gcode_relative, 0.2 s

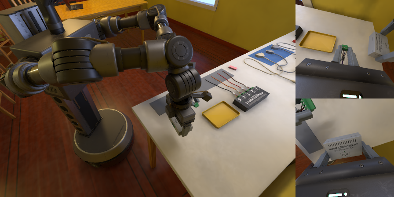R 666 -174 98, 3 7 -100, 65 -76 -3, 90. L 711 -52 102, 66 -51 -55, -63 -77 -4, 19. Camera 680 -495 556, -26 64 -72, 94 33 -5

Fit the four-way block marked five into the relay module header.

T1 G91 G1 X-3.6 Y0.8 Z5.2 A0.5 B-0.3 C-7.9 S79.9
T2 G91 G1 X-20.9 Y-7.8 Z4.4 A-0.5 B-1.4 C0.7 S0.0
